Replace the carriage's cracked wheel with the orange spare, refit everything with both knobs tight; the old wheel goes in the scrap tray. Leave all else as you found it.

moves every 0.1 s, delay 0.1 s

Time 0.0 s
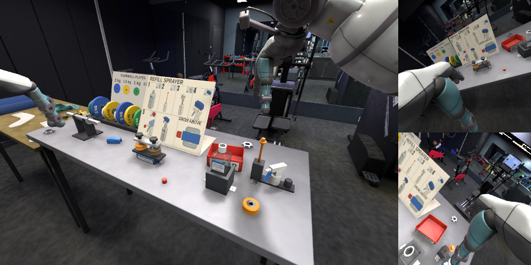C528 R544535372500600500517500599119t521486652i530630654m506630655e627531288 L407543331500600500482500402119t521514652i530370654m506370654e327551245 E510527

hold
Li499500500m500502500
Li497500500m500524498
Li494500500m500554482
Li493500499m502567454
Lm503550448
Lm502522462
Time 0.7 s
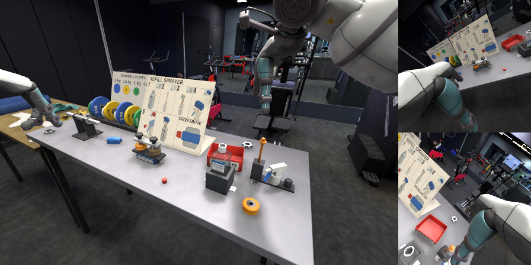C528 R544535372500600500517500599119t521486652i530630654m506630655e627531288 L407543331500600500482500402087t521514652i523373654m507440614e327551245 E510527

hold
Lm500502492
Li499501500m500501494
R505499498 L503502506500502500500t500497501i499504500
R513499494 L507505514500505500500t500493501i500507500
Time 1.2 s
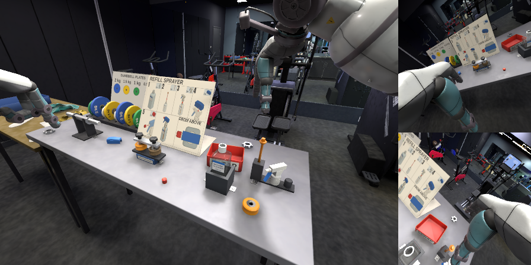C528 R545535372500600500517500599119t521486652i530630654m506630655e627531287 L407543332500600500481500402081t521513652i521379655m508446594e327550245 E510527

R525498489 L514510526500509500500t500490501i500507499
R535497484 L520514537500513500500t500489501i500507499
R542495481 L524516545500515500500t500490500i500507499
R545496479 L525517547501516500500t500489500i500508500
R546496479 L525518548501517499500t500489500i500510500
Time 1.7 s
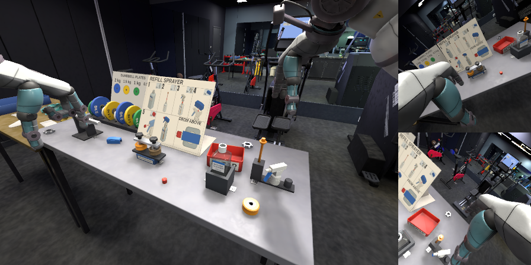C528 R562533364500600501517499599119t521486652i530630654m506630655e639532275 L417550350499600499460498408059t522497653i522391655m508446593e329525248 E510527

R545496479 L524518548501517499500t500489500i500511500e520447527
R545495479 L524518549501516499500t500489500i500511500e524456535
R545495479 L525519549501516499500t500490500i500511500
R544495480 L525518549501516499500t500490500i501511500
R542496480499501500500 L525518548501517499500t500491500i500505500
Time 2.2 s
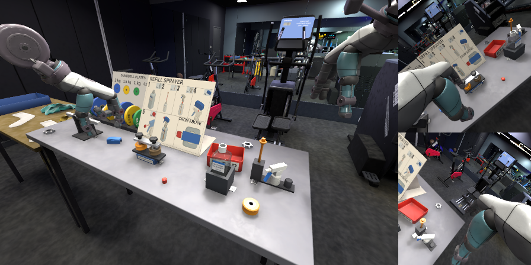C528 R586531353500600500517499599119t521486652i530630654m506630655e652535256 L429560375499600498435498424035t522481653i522407655m508446593e343502267 E510527

R535496484 L524518548501517499500t500496500i500501500
R525498489 L523518547501516499500t500493499i501510499m500500498
R514499494500500500500 L520516540501513499500t500501500i500502500m500499500
L515512529501509499500t500498500i500501500
L508506516501506499500t500495499i500503499m500500501
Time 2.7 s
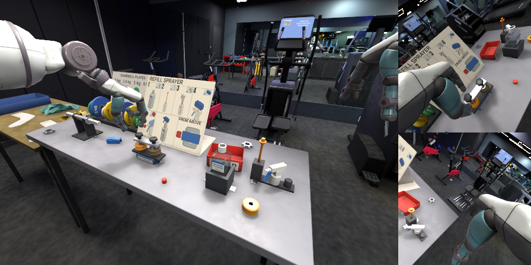C528 R597530347500600500518500598119t521486652i530630654m506630655e657535247 L439568394499600499419499442025t522475653i523414655m508446592e355500286 E510527

R499499499 L503501506t500497500i500499500
hold
hold
L500501500
L499507500
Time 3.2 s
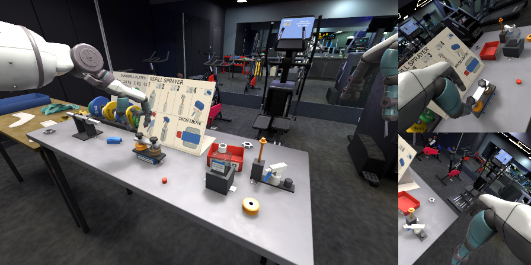C528 R597530347500600500518500598119t521486652i530630654m506630655e657536247 L441568397500600500417500445023t522473653i523412655m508446593e359501291 E510527

L498513500
L498518500
L499519501
L500517500
L500512500
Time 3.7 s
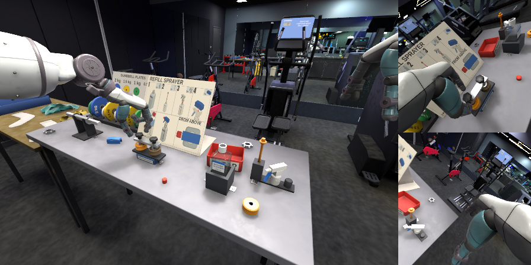C528 R597530347500600500518500598119t521486652i530630654m506630655e657536247 L441577397500600499417500444023t522473653i523412655m508446593e358504292 E510527

L500506500
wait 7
Lt500499500i500501500
Lt500496500i500504500
Lt500495500
Li500504500
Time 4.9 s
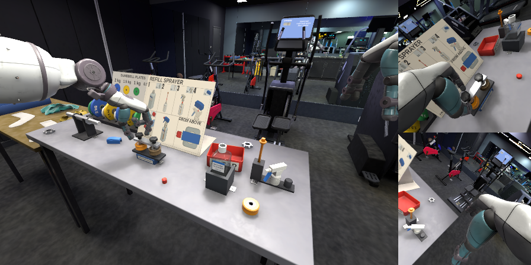C528 R597530347500600500518500598119t521486652i530630654m506630655e657536247 L441578397500600500417500444021t522471653i523414655m508446593e358504292 E510527

Lt500496500i500504500
Lt499496500i500504500
Li500505500
Lt500496500i501505500
Lt501497499i501504499
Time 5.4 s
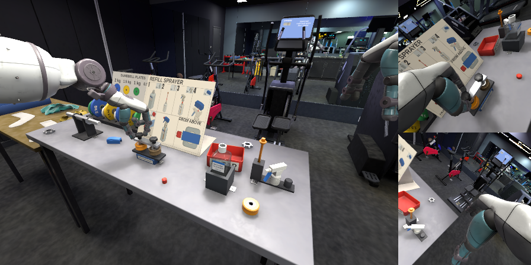C528 R597530347500600500518500598119t521486652i530630654m506630655e657536247 L441578397500600500417500444012t521465653i523419655m508446593e358504292 E510527

Lt502483495i503517495m500500497
Lt503470489i505529488m500501496
Lt504465486i506534485
Lt504466487m500500496
L500500500i506534486m501500496
Lt505466487m501500496
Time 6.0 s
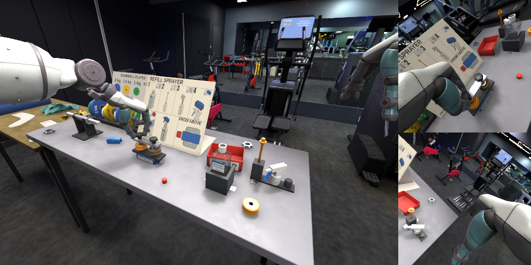C528 R597530347500600500518500598119t521486652i530630654m506630655e657536247 L441578397500600500417500444008t521463653i523421654m508446588e358504292 E510527

Lm500500496
hold
L500500500500498500500m500500496
L500500500500489500500
L500500500500478500500m500499497
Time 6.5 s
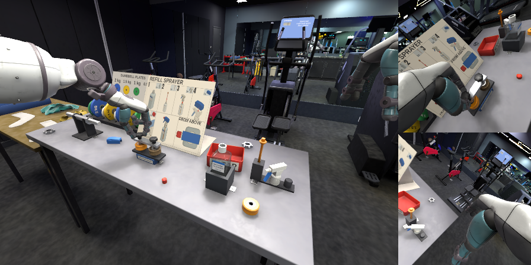C528 R597530347500600500518500598119t521486652i530630654m506630655e657536247 L441578397500600499418500442009t521463653i523421654m509446582e358503291 E510527

L500500500500471500500
L500501500501469500500
L500501500501469501500i506533486m500499499
L501501501500469501500e539443496
L500501501500469500500
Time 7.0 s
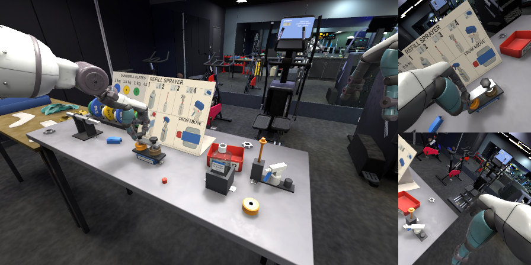C528 R597530347500600500518500598119t521486652i530630654m506630655e657536247 L441578397500600500457500410009t521463653i524421654m509445579e368481287 E510527

L500500501500471500500e537462501
L500500501501481501500e520483502
L500500501501491501500t508465487
Lt509465486
hold
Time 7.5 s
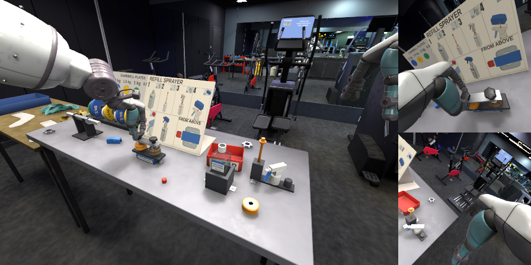C528 R597530347500600500518500598119t521486652i530630654m506630655e657535247 L440578397500600500489500401009t518463653i526422654m509445579e378471287 E510527

Lt508471490i502527489
Lt503489497i500511497
Lt499500500i501500500
Lt499500500i501499500
Lt499500500
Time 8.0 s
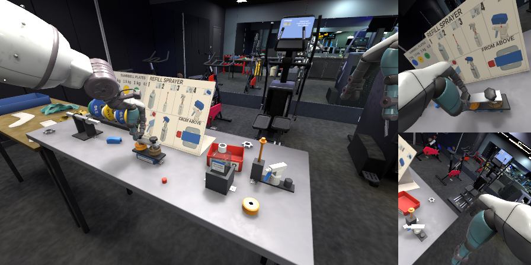C528 R597530347500600500518500598119t521486652i530630654m506630655e657535247 L440578397500600500490500401012t519465653i526421655m509445579e378471287 E510527

Li500499500
Lt500501500i500498500
Lt501506500i499493500m500501503
Lt502509500i497492500m500500507
Lt503507500m500500507
Lt502503500i497497500m500500508
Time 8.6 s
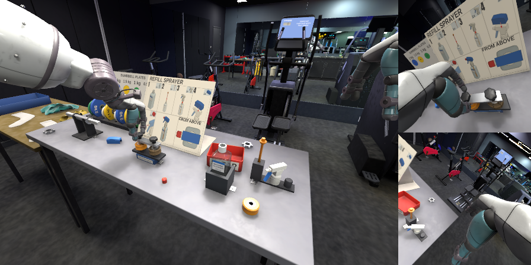C528 R597530347500600500518500598119t521486652i530630654m506630655e657535247 L440578397500600500490500401023t520472653i525413655m509445584e378471287 E510527

Lt501499500m500500507
L499501499m500501506
L494501491m500500503e485508494
L488500483e470515486
L486499481m500500501e471514484
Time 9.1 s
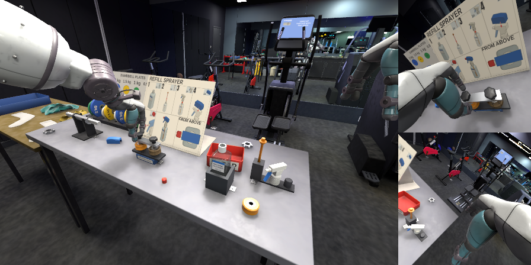C528 R597530347500600500518500598119t521486652i530630654m506630655e657535247 L439578395500600500490500401024t521473653i523411655m509446592e372474284 E510527

L489499482e482506486
L497499483499501500500i500506499
L505499484i501507499
L512499487i501508499
L517499490
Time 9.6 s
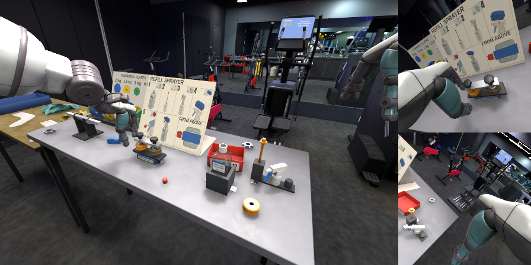C528 R597530347500600500518500598119t521486652i530630654m506630655e657536247 L436578387500600500490500400024t521472653i522411654m509446593e367475279 E510527

L520499497
L518500504e507502510
L513500511i499496501e501511513
L507501515i499494501e501512513
L500501517i498491501
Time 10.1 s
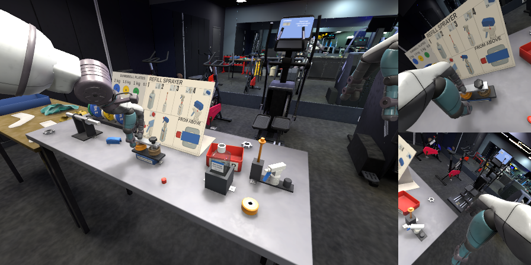C528 R597530347500600500518500598119t521486652i530630654m506630655e657536247 L443577387500600500489500401019t521472653i523420653m509446593e368477283 E510527

L495501517i498488502
L488501514i497487502
L482501509i497490501
L480501501
L483501495i498501500
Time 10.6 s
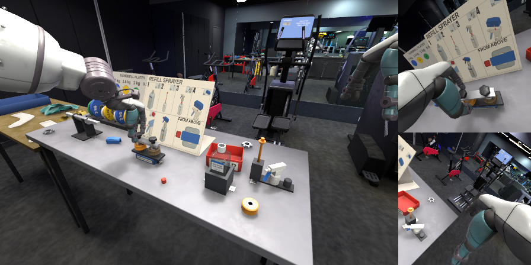C528 R597530347500600500518500598119t521486652i530630654m506630655e657535247 L440577393500600500489500401026t521472653i521405655m509446593e367479284 E510527

L489501490i499504500
L494500487i500505500
L501499485i500507499
L506499485i500509499
L513499488i500511499
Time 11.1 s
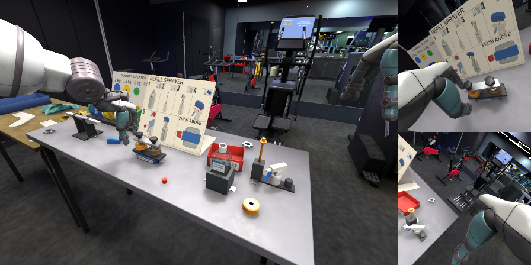C528 R597530347500600500518500598119t521486652i530630654m506630655e657535247 L435577388500600500490500401027t521472653i521404655m509446593e363479279 E510527

L519499492i500510499
L522500500i500504499
L518500507
L511500513i498496500
L505500516i498494501
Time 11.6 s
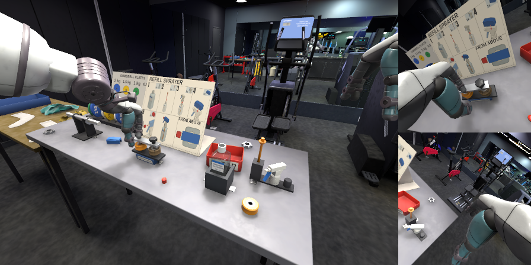C528 R597530347500600500518500598119t521486652i530630654m506630655e657535247 L443576387500600500489500401020t521472653i523419653m509446593e367477282 E510527

L498500516i498491501
L491500516i497488502
L485500513i496487502
L479501508i496490501
L480501499
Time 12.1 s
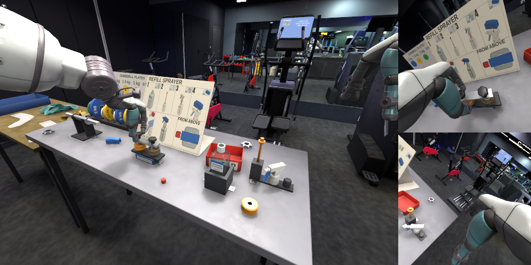C528 R597530347500600500518500598119t521486652i530630654m506630655e656535247 L441576393500600500488500401026t521472653i521407655m509446593e367478284 E510527

L485501492i499501500
L492499488i499503500
L497499485i499505500
L503499485i499507499
L509499486i500509499
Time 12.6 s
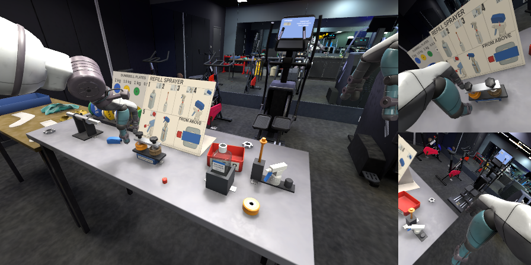C528 R597530347500600500518500598119t521486652i530630654m506630655e657535247 L435576389500600500489500401028t521472653i521403656m509446593e363480279 E510527

L516499490i500510499
L520499496i500507499
L521499504
L516500510i498498500
L509501514i498496501
